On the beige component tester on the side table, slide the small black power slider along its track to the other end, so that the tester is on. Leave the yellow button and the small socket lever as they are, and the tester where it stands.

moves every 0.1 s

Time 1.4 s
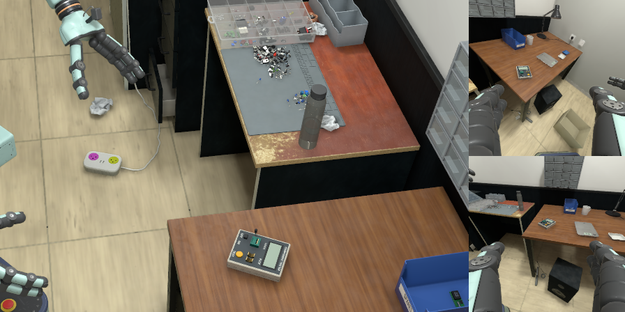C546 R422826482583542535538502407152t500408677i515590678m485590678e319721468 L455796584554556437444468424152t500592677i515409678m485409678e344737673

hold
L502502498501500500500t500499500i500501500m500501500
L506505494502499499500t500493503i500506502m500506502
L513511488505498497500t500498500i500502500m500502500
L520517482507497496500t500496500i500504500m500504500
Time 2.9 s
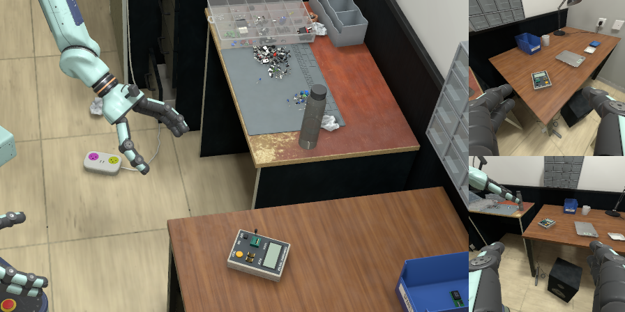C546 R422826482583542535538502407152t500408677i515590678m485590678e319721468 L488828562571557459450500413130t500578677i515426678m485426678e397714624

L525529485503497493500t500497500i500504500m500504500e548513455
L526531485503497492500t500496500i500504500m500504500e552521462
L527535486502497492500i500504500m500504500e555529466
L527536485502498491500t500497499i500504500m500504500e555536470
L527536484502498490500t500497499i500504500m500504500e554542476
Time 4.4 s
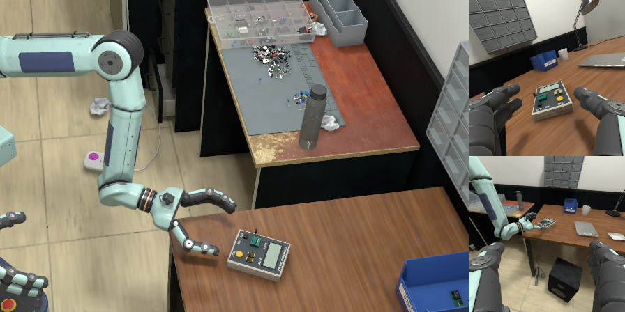C546 R422826482583542535538503407152t500408677i515590678m485590678e319721468 L526876543595514474471527408101t500563677i515440678m485440678e460780589

Lt500501500i500498500m500498500
hold
Lt500499500
hold
L501501500
L506507498
L512514496
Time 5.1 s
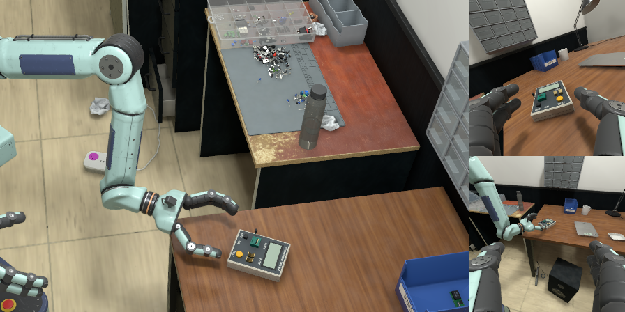C546 R422826482583542535538503407152t500408677i515590678m485590678e319721468 L528878542595514474471527408103t500563677i515438678m485438678e460783588

L517519494
L519521494
L518519495
L515516496
L510511497
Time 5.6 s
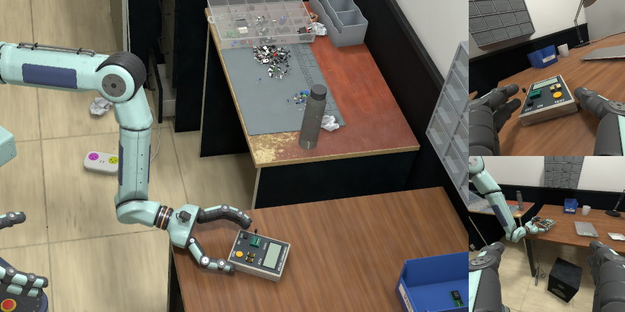C546 R422826482583542535538503407152t500408677i515590678m485590678e319721468 L537888539595514474471527408103t500563677i515438678m485438678e462793585

L506507498t500498500i500502500m500502500
L503502499501501500500i500501500m500501500
L500500500502501499500t500492500i500506500m500506500
L500499500502500499500t500499500i500501500m500501500
L500500500502500500500t500497500i500504500m500504500
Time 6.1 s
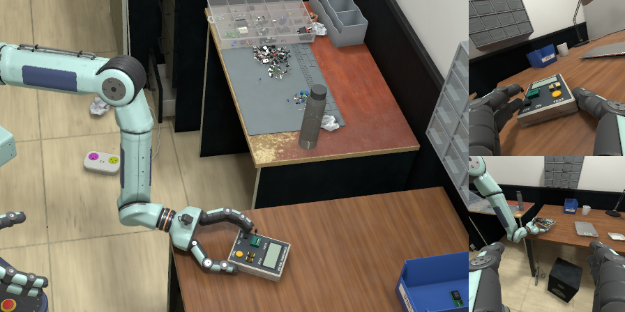C546 R422826482583542535538503407152t500408677i515590678m485590678e319721468 L538889539595514473470530409095t500559677i515442678m485442678e462795584

L500500499502500500500t500504500i500505500m500505500
L499500498502500499500
L499500497502500499500i500505500m500505500
L499500497502500499500i500505500m500499500
L499500497502500500500i500505500m500499500
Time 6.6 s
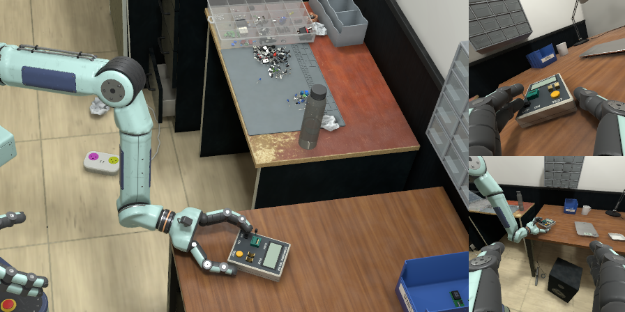C546 R422826482583542535538503407152t500408677i515590678m485590678e319721468 L538889538596513474471533410094t500562677i515448678m485443678e462795583

L498501496502500500500i500505500
L498501496502500499500i500505500m500500499
L499501497t500493500i500503500m500504500
L500501498501500500500t500485499i500507499m500511500
Lt500475498i500514498m500519500
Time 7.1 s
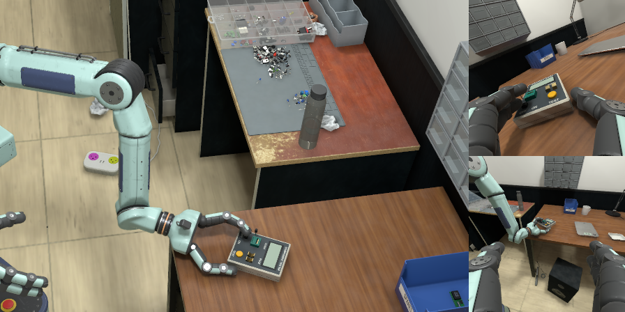C546 R422826482583542535538503407152t500408677i515590678m485590678e319721468 L537889537596514474471536411081t500553676i515456678m485441678e461795581

Lt500473496i500519496m500525498
Li500514497
L500502502t500476495i500516497m500529496
Lt500480496i500511499m500526497
L500504504t500486498i500505501m500522498
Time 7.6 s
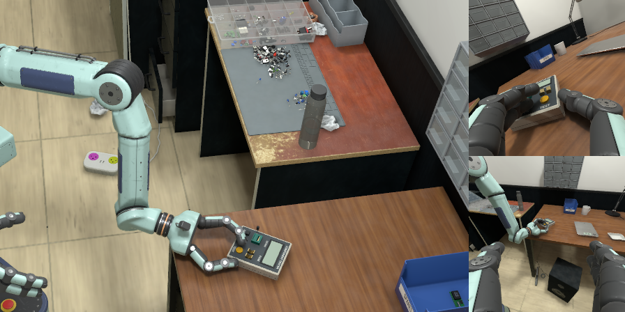C546 R422827482583542535538503407152t500408677i515590678m485590678e319721468 L537889536596513474471537412036t500530674i515479674m485464676e461795580

L501503504t500495500i500503502m500510500
Lt500498501i500500502m500507501
L501503503t500500501i500498502m500504501
L501503502t500501501i500496501m500503500
Lt500502501i500496501m500502500
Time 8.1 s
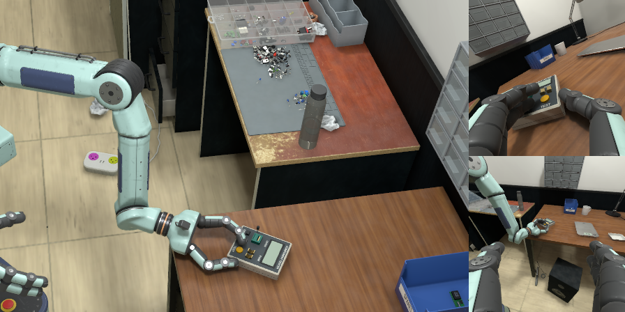C546 R422826482583542535538502407152t500408677i515590678m485590678e319721468 L537889536596513474471537412040t500533676i515477677m485465678e461795581

Lt500502501i500497501m500501500
Lt500500501i500499501m500502500
Lt500500501
L501500502t500504500i500493500m500497500
L501497502t500511500i500483501m500490501
L501495501t500514499i500478500m500486500
L501493500t500511500m500488500e499494499
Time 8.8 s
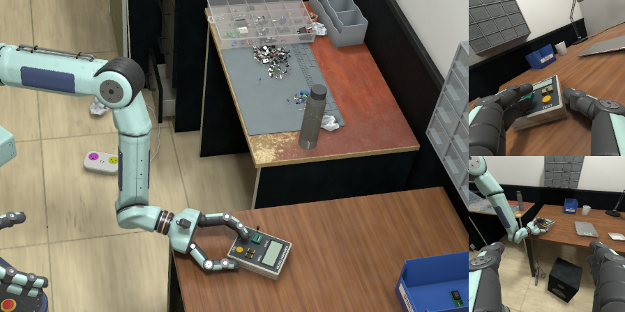C546 R423827482583542535538503407152t500408677i515590678m485590678e319721468 L537888537596514474471536411061t500544677i515461678m485458678e461794581

L500493500e499494499
L500495501499501500500m500498500e499494500
L500497502
L501498503499501500500t500502500i500498500m500498500
L501499503499501500500t500503500i500498500
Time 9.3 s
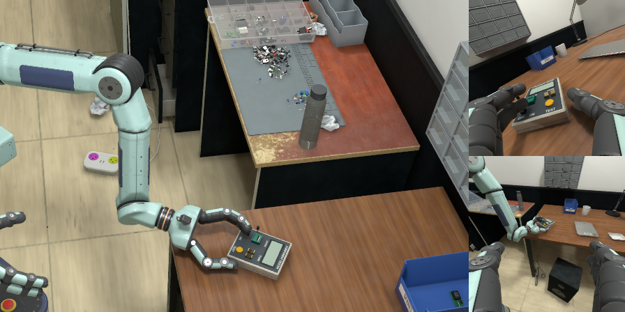C546 R422826482583542535538503407152t500408677i515590678m485590678e319721468 L537886537595514473470535411075t500550677i515452678m485452678e461791581

L501500504499502501500t500502500i500498500m500498500
L500500504499502501500t500504500i500496500m500496500
L500499504t500502500i500498500m500498500
L501500504499501500500t500505500i500495500m500495500
L501501504498502500500t500502500i500498500m500498500
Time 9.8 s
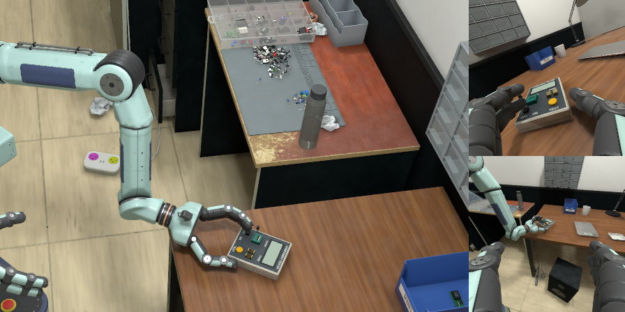C546 R422826482583542535538503407152t500408677i515590678m485590678e319721468 L538885539594514470467533412083t500554677i515448678m485448678e461791584

L501501505498502501500t500504500i500495500m500495500
L501501504499502501500t500501500i500498500m500498500
L500500504499502500500t500505500i500495500m500495500
L500501504t500502500i500498500m500498500
L501501504499501500500t500505500i500495500m500495500
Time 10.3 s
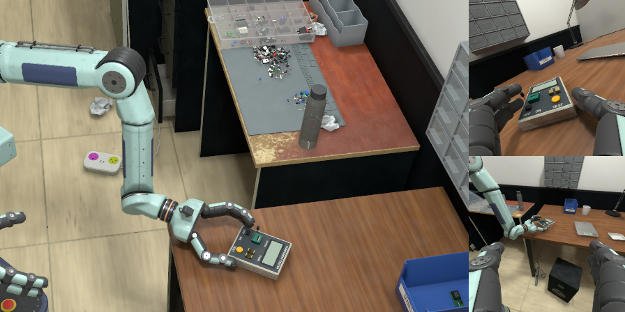C546 R422826482583542535538503407152t500408677i515590678m485590678e319721468 L538886541593514467464531412093t500559677i515443678m485443678e462791586

L501502503499501501500t500505500i500495500m500495500
L500502503499501501500t500504500
L500501502499501500500
L500500501499501500500
L500500500
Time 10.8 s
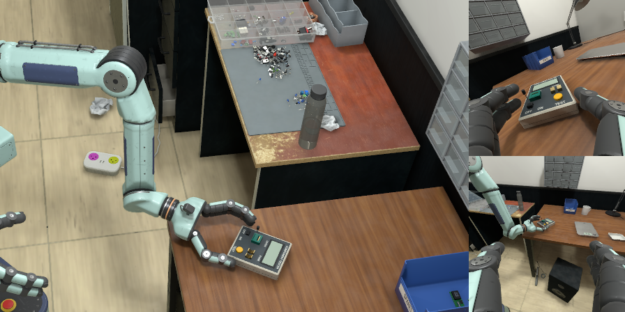C546 R422826482583542535538503407152t500408677i515590678m485590678e319721468 L538887543593514465462529412102t500563677i515438678m485438678e462792588

hold
hold
L501502499
L501504499t500499500i500502500m500502500
L501505500
L501503500t500497500
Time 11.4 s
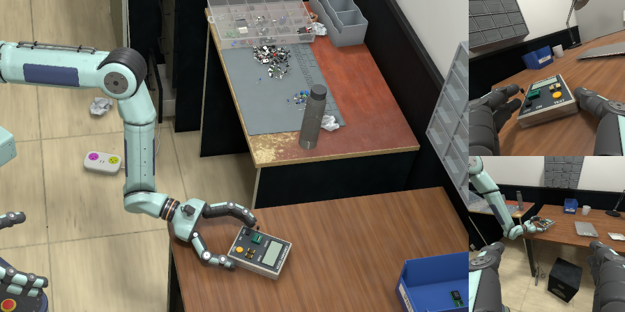C546 R422826482583542535538503407152t500408677i515590678m485590678e319721468 L539888542593514465462529412100t500562677i515439678m485439678e462793588

L500502499
Lt500490500i500507500m500507500
Lt500499500i500502500m500502500
Lt500496500i500505500m500505500
L500500500t500489500i500509500m500510500
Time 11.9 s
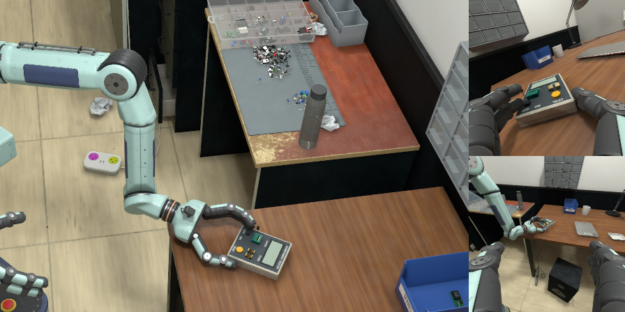C546 R422826482583542535538503407152t500408677i515590678m485590678e319721468 L539889542593514465462529412092t500558677i515444678m485443678e462794588

Lt500477498i500518499m500519499
Lt500480498i500515499m500517499
L500500500i500511499m500518499
L500501500i500507500m500515499
L499501499t500493499i500502500m500510499
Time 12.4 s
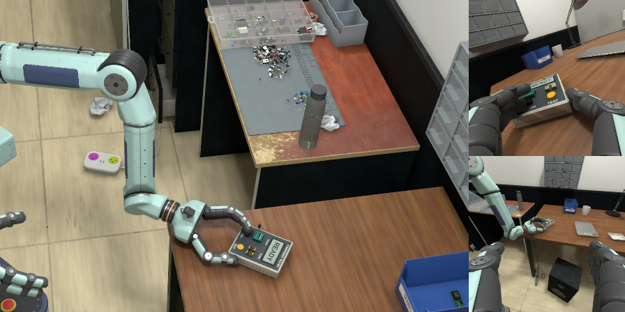C546 R422826482583542535538503407152t500408677i515590678m485590678e319721468 L539889542592514465462529412068t500546676i515462677m485450678e462794587

L499501498t500498500i500498500m500503500
L499501497t500499500m500501500
L499501497t500499500i500497500m500501500
L499501498i500500501
L499501498t500494500i500504501m500506500
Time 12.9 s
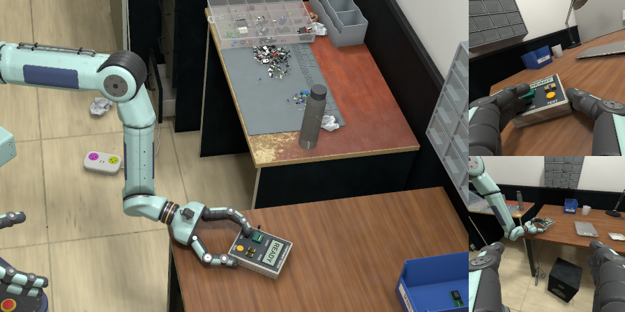C546 R422826482583542535538503407152t500408677i515590678m485590678e319721468 L538889541593514465462529412071t500547676i515460677m485448678e462794587

L499501498t500488498i500509499m500511499
Lt500481496i500514497m500517498
L499501499t500481496i500512497m500519498
Lt500485498i500507499m500517499
Lt500491499i500499501m500514499
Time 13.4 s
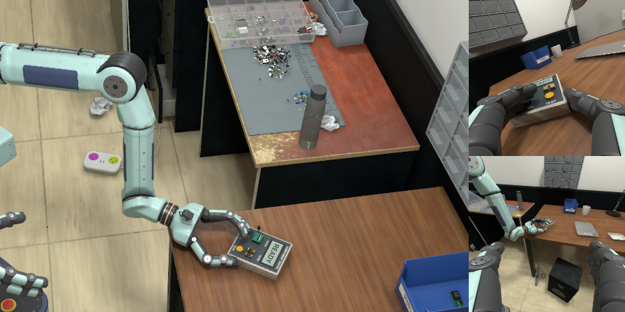C546 R422826482583542535538503407152t500408677i515590678m485590678e319721468 L538889540593514465462529412059t500542676i515474675m485446678e462794586

Lt500495500i500495502m500512500
Lt500497500i500493502m500511500
Lt500498500i500494501m500509500
Lt500498500i500499500m500504500
Lt500499500i500504499m500499500
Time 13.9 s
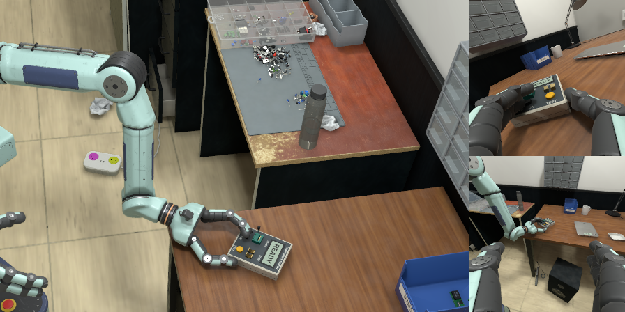C546 R422826482583542535538503407152t500408677i515590678m485590678e319721468 L538889540593514465462529412065t500544677i515468677m485447678e462794586

L500500500t500499500i500504499
L500499500t500500499i500502500m500499500
L500498501m500499500
Lt500501500i500499500m500499500
L498497501t500503500i500497500m500496500
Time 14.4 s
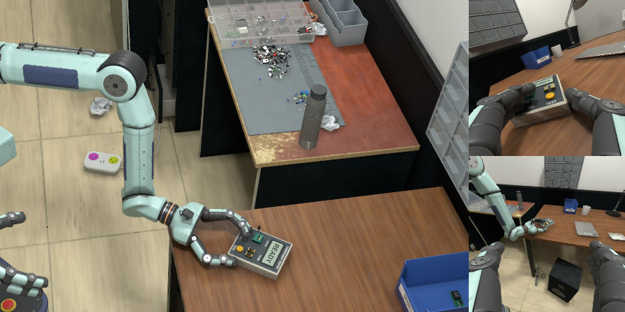C546 R422826482583542535538503407152t500408677i515590678m485590678e319721468 L538889540593514465462529412065t500545676i515471677m485445678e462794587

L495494502t500508500i500490500m500493499
L489489504t500504500i500491501m500497500
L483483507t500505500i500485501m500496500
L477478509t500501500i500487501
L473476510t500505500i500486500m500495500
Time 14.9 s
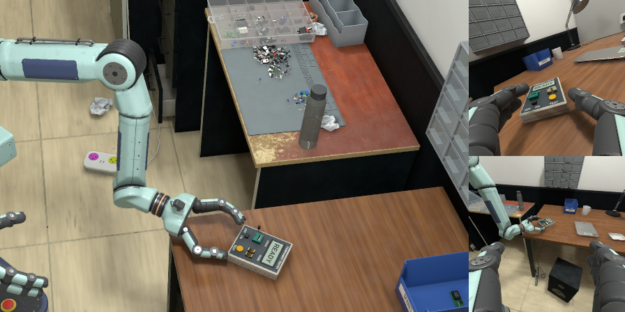C546 R422826482583542535538503407152t500408677i515590678m485590678e319721468 L531882543593514465462529412082t500551676i515455678m485439678e462786590

L471477511t500503500e496477511
L470477512t500506500i500492500m500494500e496480512
L470479511e496482512
L472481511t500507500i500493500m500493500e496485512
L478485508i500495500m500496500e497489510
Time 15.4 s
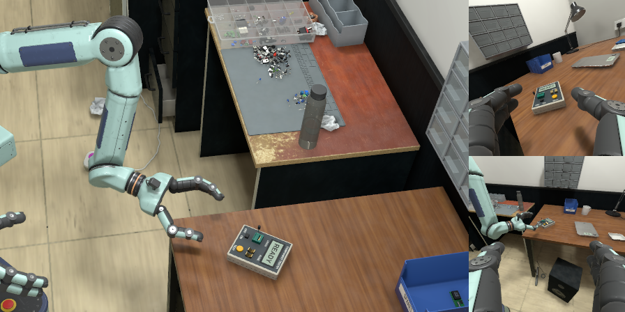C546 R422827482583542535538503407152t500408677i515590678m485590678e319721468 L515871549592514465462529412098t500558676i515444678m485431678e459775597

L485490506t500507500i500493500m500494500e498493507
L491495504t500508500i500492500m500492499
Lt500509500i500490500m500490500
Lm500494500
Lm500498500
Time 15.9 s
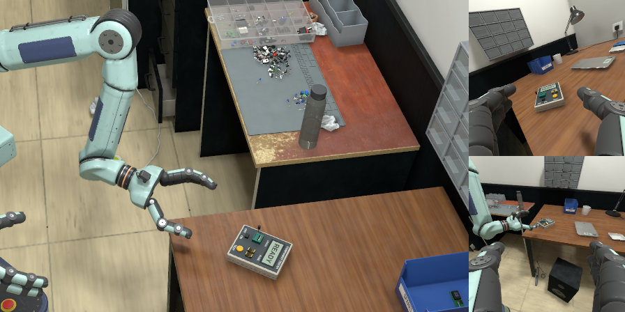C546 R422826482583542535538503407152t500408677i515590678m485590678e319721468 L510868551593514465462529412121t500570676i515432678m485420678e459773599

L500499500m500502500
Lm500503500
hold
Lm500502500
Lm500502500
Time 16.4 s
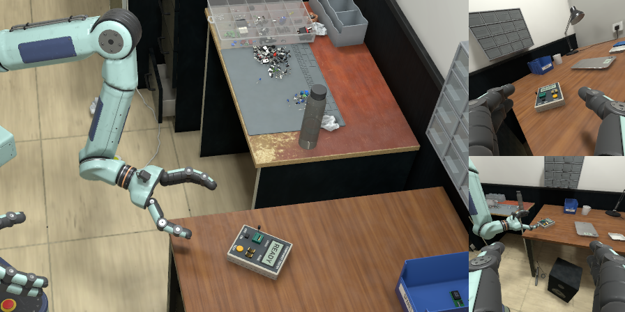C546 R422826482583542535538503407152t500408677i515590678m485590678e319721468 L510868551593514465462529412122t500571676i515431678m485423678e459773599

Lm500503500
Lm500503500
Lm500503500
Lm500503500
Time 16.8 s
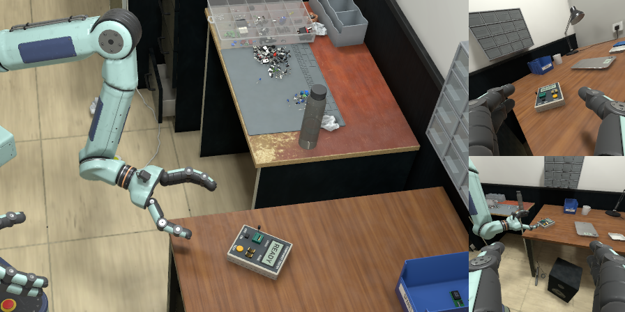C546 R422826482583542535538503407152t500408677i515590678m485590678e319721468 L510868551593514465462529412120t500571676i515431678m485426678e459773599

Lm500503500
Lm500503500
Lm500503500
Lm500502500
done
